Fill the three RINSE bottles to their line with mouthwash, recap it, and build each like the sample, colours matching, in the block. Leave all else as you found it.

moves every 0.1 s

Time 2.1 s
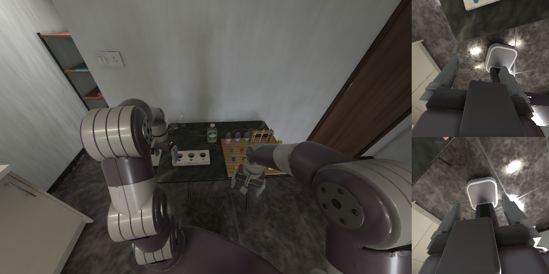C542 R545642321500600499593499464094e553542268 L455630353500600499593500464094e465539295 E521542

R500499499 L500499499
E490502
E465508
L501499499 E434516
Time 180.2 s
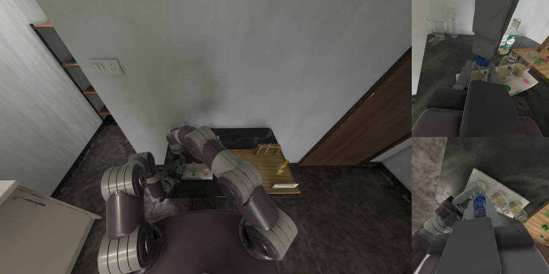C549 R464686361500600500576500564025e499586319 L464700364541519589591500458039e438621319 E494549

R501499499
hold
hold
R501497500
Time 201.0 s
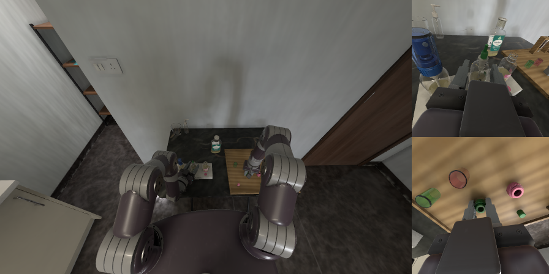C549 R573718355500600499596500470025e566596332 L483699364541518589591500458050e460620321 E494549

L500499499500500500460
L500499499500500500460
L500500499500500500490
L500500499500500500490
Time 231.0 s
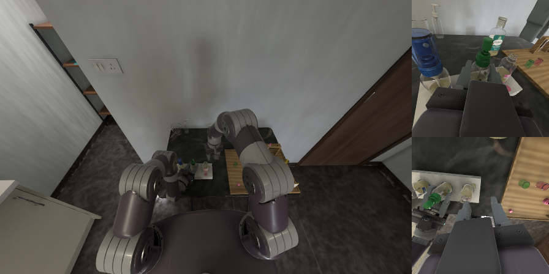C549 R516683366500600500596500527048e528571324 L483699364541519589591500458039e461620321 E494549

R547517506500512499500
R546517506500512500500
R546517506501512500500
R546517506501512499500
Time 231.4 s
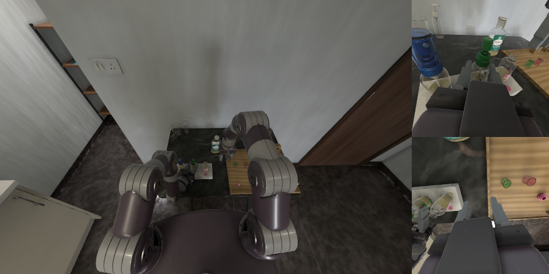C549 R536690369499600500600501509048e540576329 L483699364541519589591500458039e460620321 E494549

R546518505500512499500
R542520505501511499500
R535523505501509499500
R521525503501506499500
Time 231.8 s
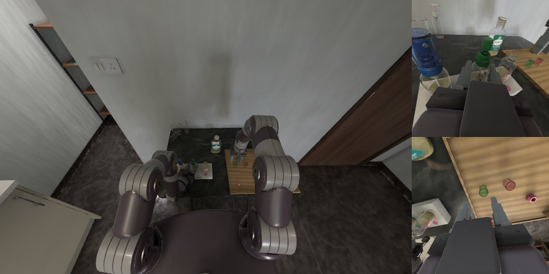C549 R554700371499600499600501493048e551584333 L483699364541519589591500458039e460620321 E494549

R508525500
R501515499
hold
R499499500
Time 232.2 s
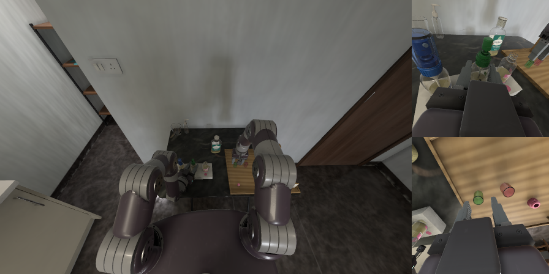C549 R556707371500600500600500491048e552590334 L483699364541519589591500458039e460620321 E494549

hold
hold
hold
hold
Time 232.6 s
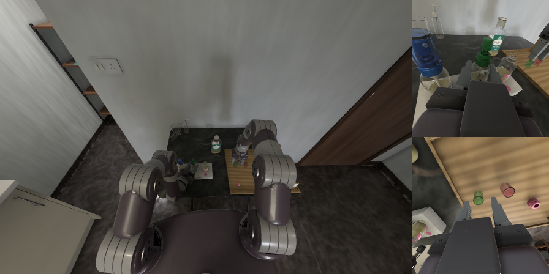C549 R556707371500600500600500491048e552590334 L483699364541519589591500458039e460620321 E494549

hold
R499499499
hold
hold
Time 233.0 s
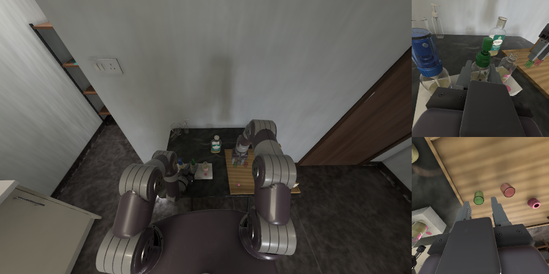C549 R556707371500600500600500491048e552590334 L483699364541519589591500458039e460620321 E494549

hold
R497510500500499500500
R496521501
R497525501
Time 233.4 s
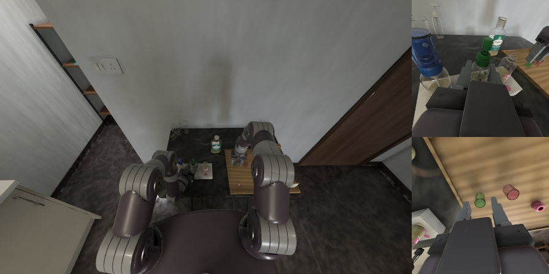C549 R555711372500600500600500492048e552595336 L483699364541519589591500458039e460620321 E494549

R499522500500500500500
R500513499
hold
hold
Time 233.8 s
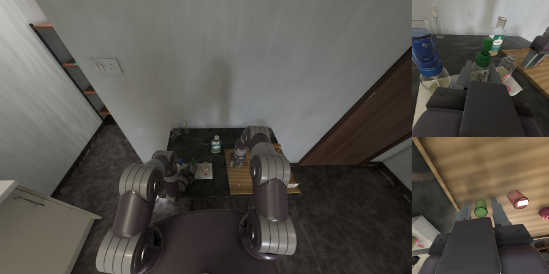C549 R555718372500600499600500492048e551600337 L483699364541519589591500458039e460620321 E494549

R499499499500500500460
R499499499500500500460
R500499499500500500461
hold
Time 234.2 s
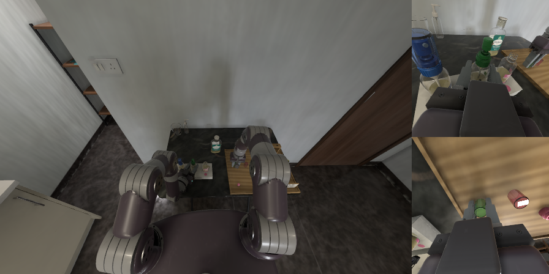C549 R555718372500600499600500492025e551600337 L483699364541519589591500458039e460620321 E494549

hold
hold
R499484500
R498469499
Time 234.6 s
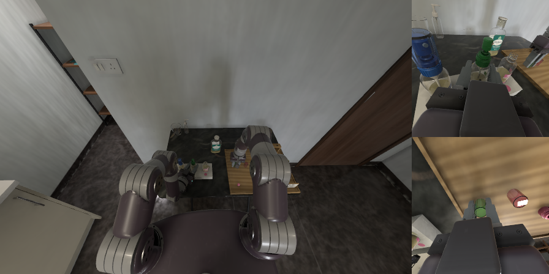C549 R555717372500600499600500492025e551598336 L483699364541519589591500458039e460620321 E494549

R489463497500497500500
R478463496500494500500
R465467494500491500500
R455473492499489500500
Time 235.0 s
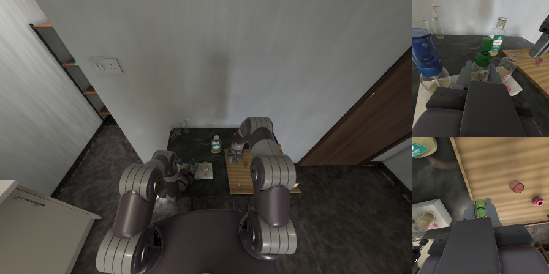C549 R546700371500600501600500500025e545584333 L483699364541519589591500458039e460620321 E494549

R451476492499487500500
R451476492499487501500
R451475491499487501500
R451475491500487501500
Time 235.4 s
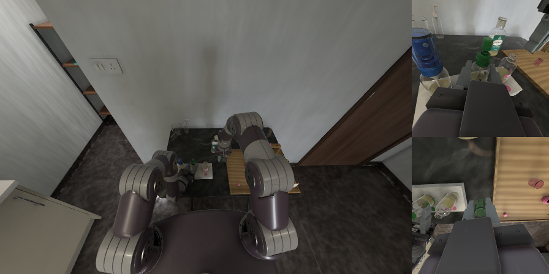C549 R525690368501600500598499518025e533576328 L483699364541519589591500458039e461620321 E494549

R451476491500487501500
R452476492499487501500
R452475492499487500500
R451475492500488500500
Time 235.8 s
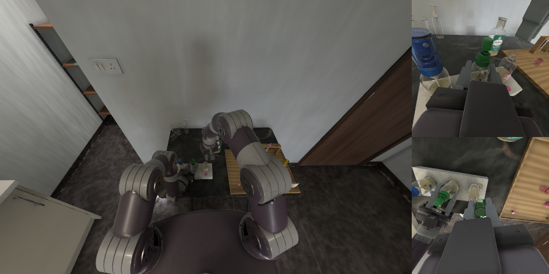C549 R505680365501600500593499537025e522571322 L483699364541519589591500458039e461620321 E494549

R451475491500488501500
R453478492499488501500
R463493493499490501500
R476508495500493501500
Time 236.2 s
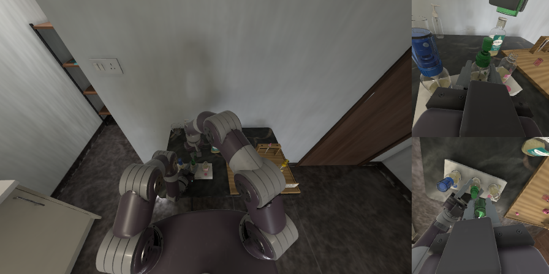C549 R486672362501600500586500552025e513569317 L484699364541519589591500458039e461620321 E494549

R488518497
R496522499
R500522499500500500500
R501520499
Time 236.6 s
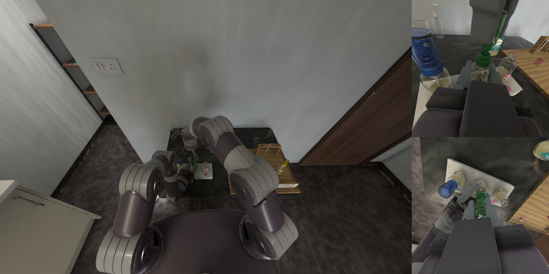C549 R483681361500600499584500554025e510576319 L483699364541519589591500458039e461620321 E494549

R501512498
R501503499
hold
hold
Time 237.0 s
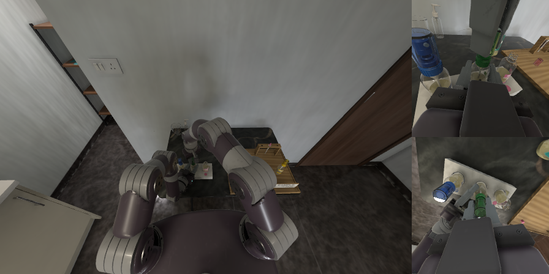C549 R483685361500600500584500554025e509578320 L484699364541519589591500458039e461620321 E494549

hold
hold
hold
hold
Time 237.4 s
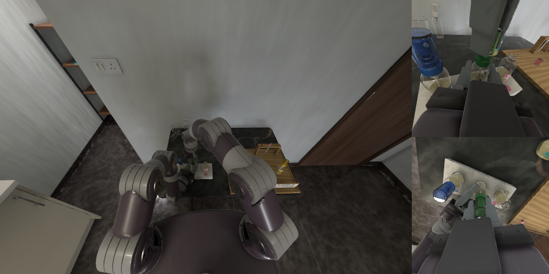C549 R483684361500600500584500554025e509578320 L484699364541519589591500458039e461620321 E494549

hold
R501499499
hold
hold
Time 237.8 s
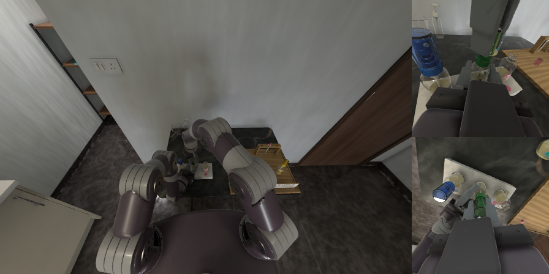C549 R483684361500600500584500554025e509578320 L484699364541519589591500458039e461620321 E494549

hold
R501500499
R501501499
R500503500
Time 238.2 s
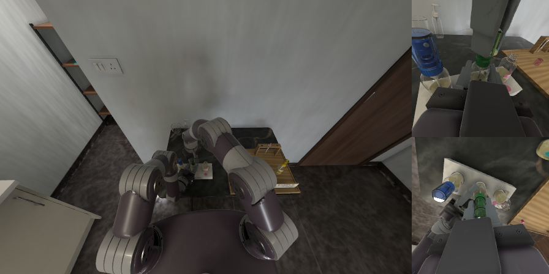C549 R483685361500600500584500554025e509578320 L484699364541519589591500458039e461620321 E494549

R500504500
R501503499
R501504498
hold
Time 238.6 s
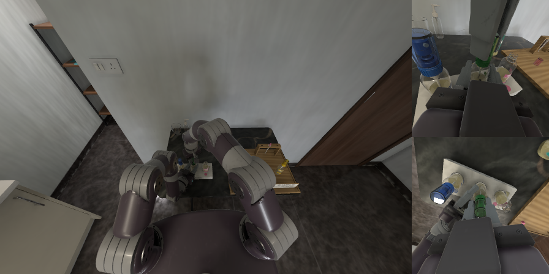C549 R483687361500600500584500554025e509579321 L484699364541519589591500458039e461620321 E494549

hold
hold
R501503499
R501506499
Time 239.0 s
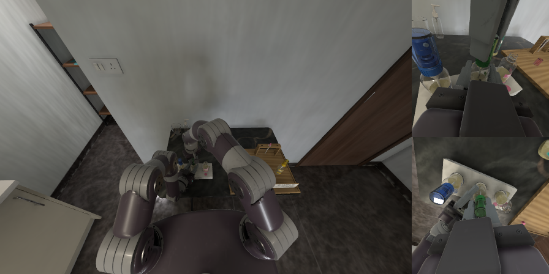C549 R483687361500600500584500554025e509579321 L484699364541519589591500458039e461620321 E494549

R501506499
hold
R502501498
R502497498
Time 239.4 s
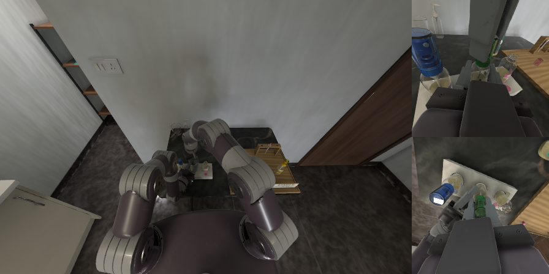C549 R483687362500600500584500554025e509580321 L484699364541519589591500458039e461620321 E494549

R501496498
hold
hold
R501499499 L500500500500500500511
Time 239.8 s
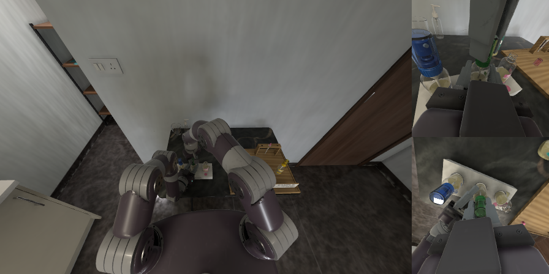C549 R483687361500600500584500554025e509579321 L484698364541519589591500458039e461620321 E494549

R501500499500500500521
R501500499
hold
hold
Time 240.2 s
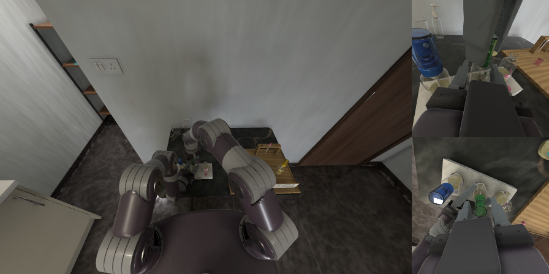C549 R483687361500600500584500554046e509579321 L484699364541519589591500458050e461620321 E494549

R500498499 L499499497
R500491499 L495497488
R500483499 L491495478
R501475499 L488494471
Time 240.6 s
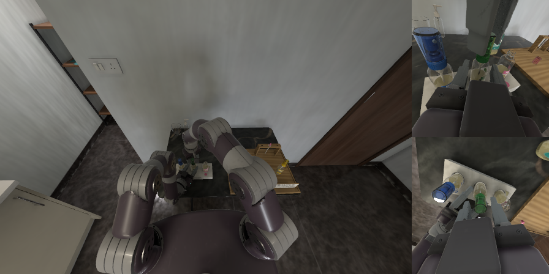C549 R483684361500600500584500554046e509577320 L481698359541519589591500458050e459620320 E494549

R503469499500500500488 L488493470
R512470503500502500500 L500494476
R525475507501506501500 L516496485
R539486511502509501500 L531498494
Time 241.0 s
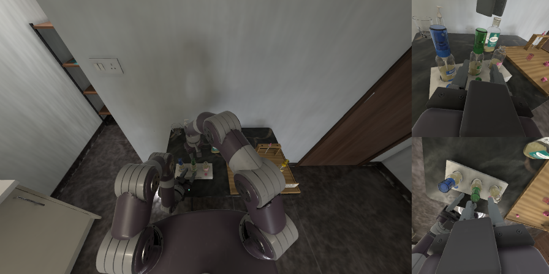C549 R489672363499600501586500551034e516568317 L482696350541519589591500458050e460620319 E494549

R550496513503511501500 L538499498
R554500514504512501500 L535500500
R554500514504512501500 L527499500
R552500514504512501500 L515499499
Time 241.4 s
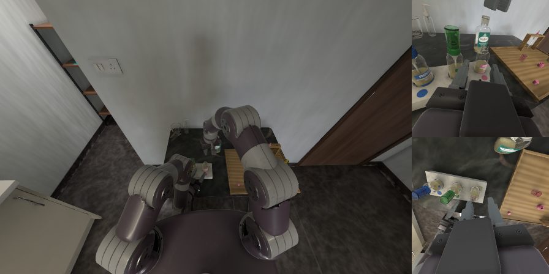C549 R510671369497600507594500535034e527564319 L495696350541519589591500458050e478619314 E494549

R552501515504512500500
R553501515504512499500
R554500515505512499500
R554500515505512499500
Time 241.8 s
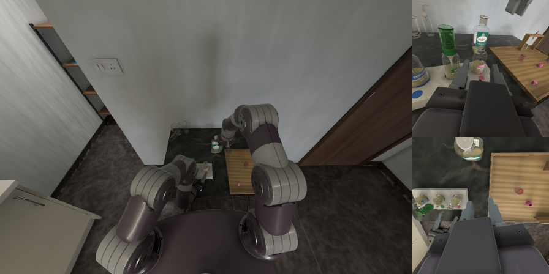C549 R533671376498599513598500518034e539564321 L496696350541519589591500458050e480619313 E494549

R554500515505512499500
R554500515505513499500
R553501515504513499500
R553501515504512499500
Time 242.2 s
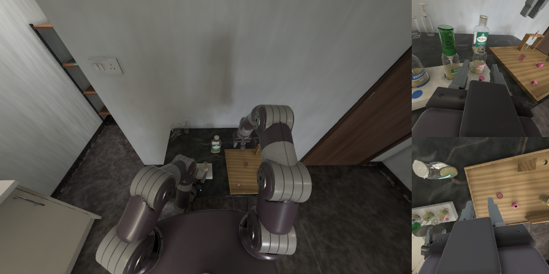C549 R556672382501598519600499499034e551566323 L496696350541519589591501458050e480619314 E494549

R554500514505512498500
R554500514505512498500
R554500515504512498500
R554500515504512498500
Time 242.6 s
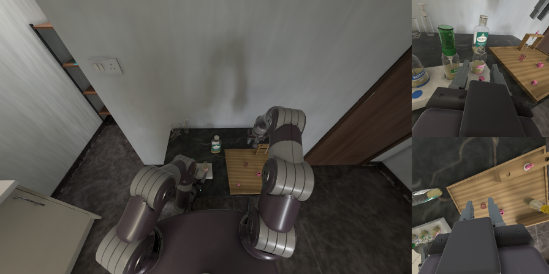C549 R579672389506597524598499481034e562571325 L496696350541519589591501458050e479619314 E494549

R554500514505512499500
R554499514505513499500
R553500514504513498500
R551502514504512498500
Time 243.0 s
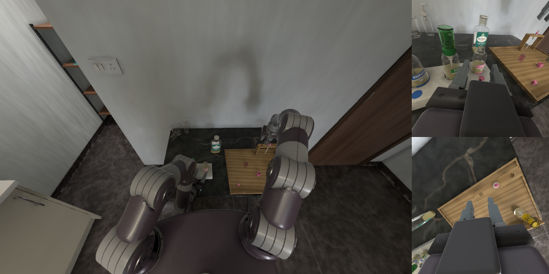C549 R603673395512595528593499463034e573578327 L496696350541519589591501458050e479619314 E494549

R546505512504510499500
R530514508503507499500
R513522503
R502516500
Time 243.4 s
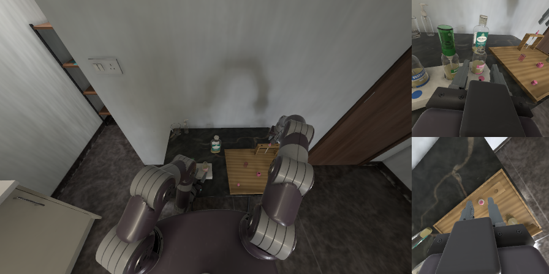C549 R616679399515594529589500454034e579589329 L496696350541519589591501458050e479619313 E494549

R499505499501500499500
hold
hold
hold
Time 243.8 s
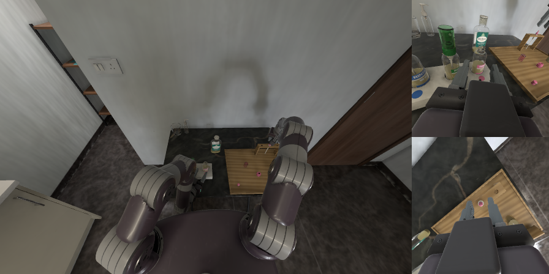C549 R617681399516594530589500454034e580590329 L496696350541519589591501458050e479619314 E494549

hold
hold
R498498499
R497498499
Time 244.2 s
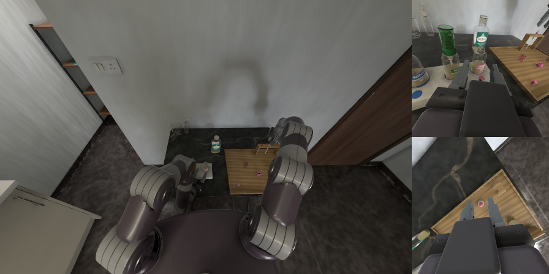C549 R616681399516594530589500454034e580590329 L496696350541519589591501458050e479619313 E494549

hold
hold
hold
R498509499
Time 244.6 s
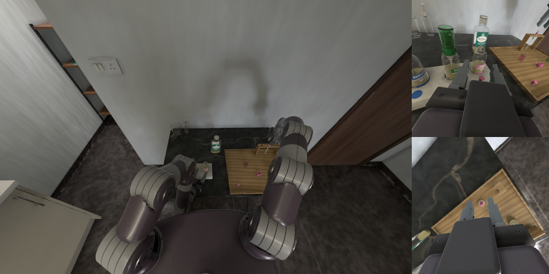C549 R616681399516594530589500454034e579589329 L496696350541519589591501458050e479619313 E494549

R497520498
R497523498
R498519499
R499511499
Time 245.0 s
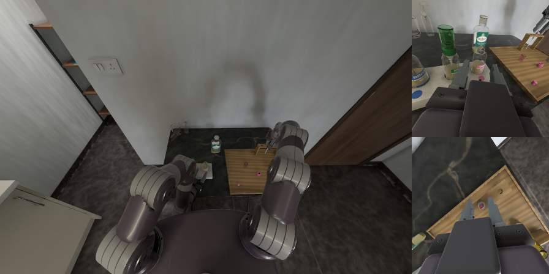C549 R615689399516594530589500454034e580596331 L496696350541519589591501458050e479619313 E494549

R499503499
hold
R499498499501500500466
hold
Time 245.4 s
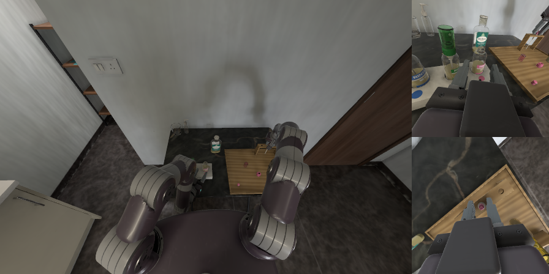C549 R615691399516594530589500454014e580596331 L496696350541519589591501458050e479619314 E494549

hold
hold
hold
hold
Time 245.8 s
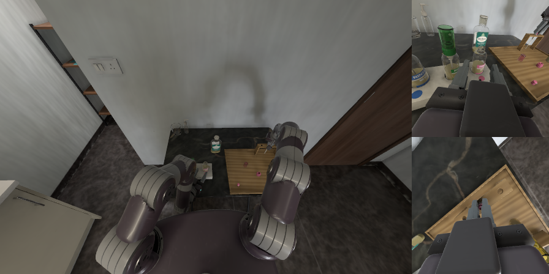C549 R615691399516594531589500454010e580596331 L496696350541519589591501458050e479619314 E494549

R499494499
R499489499
R499483499
R499479499
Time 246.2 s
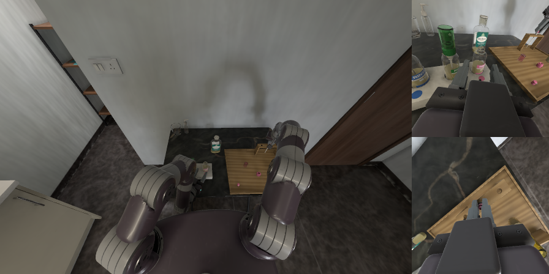C549 R615687399516594531589500454010e580593330 L496696350541519589591501458050e479619313 E494549

R499477499
R499475499
R500469499
R500462499
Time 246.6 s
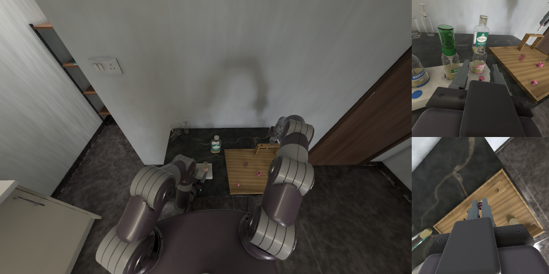C549 R615676399516594531589500454010e579586328 L496696350541519589591501458050e479619313 E494549

R499459499
R497461498
R487466495499497500500
R476473492499494499500
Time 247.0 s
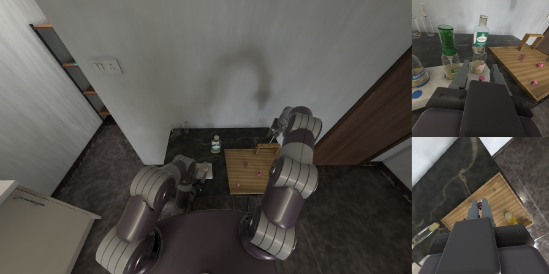C549 R613660398515594531589500455010e576575325 L496696350541519589591501458050e479619313 E494549

R462484487499492499500
R452495484499490499500
R448500483499488499500
R447501482499488500500
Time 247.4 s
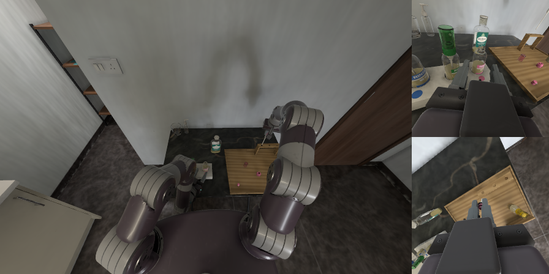C549 R595657393513594533595498468010e567565320 L496696350541519589591501458050e479619314 E494549

R447500482499488500500
R447500482499488500500
R447501482499488500500
R447501483500488500500
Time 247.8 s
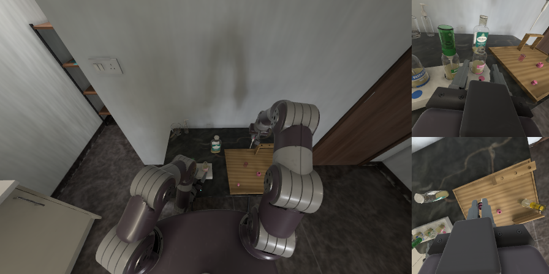C549 R573657386508594534599497486010e556558314 L496696350541519589591501458050e480619314 E494549

R447500483500488501500
R446501482499488501500
R446501482499488501500
R446501482500488501500
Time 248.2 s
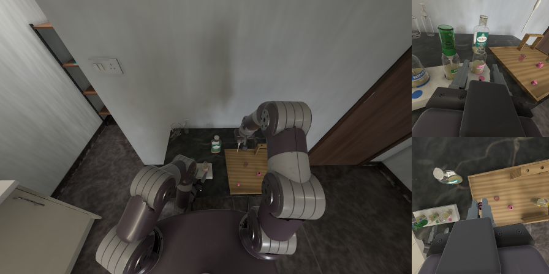C549 R550658379502594534600497503010e547554310 L496696350541519589591501458050e480619314 E494549

R446500483500488501500
R446500482500488501500
R446501482499488502500
R446501482499488502500
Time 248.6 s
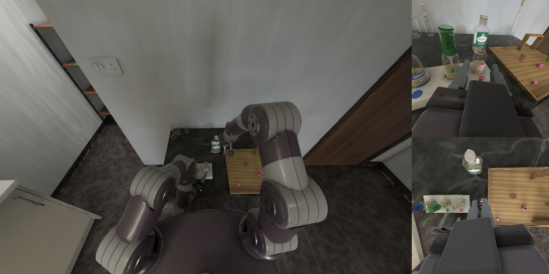C549 R528658372495594534598497520010e538552306 L496696350541519589591501458050e480619314 E494549

R446501482499487502500
R447500482500488502500
R454500484500490502500
R464500487500492502500
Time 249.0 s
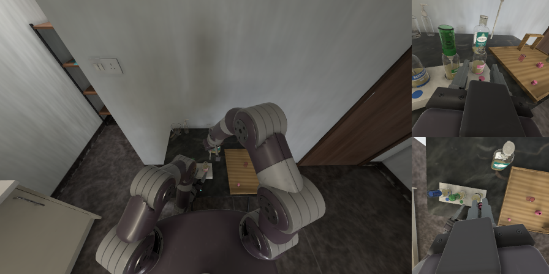C549 R507658365489594533593499536010e530552303 L496696350541519589591500458050e480619314 E494549

R479500493499495501500
hold
R499500499
hold
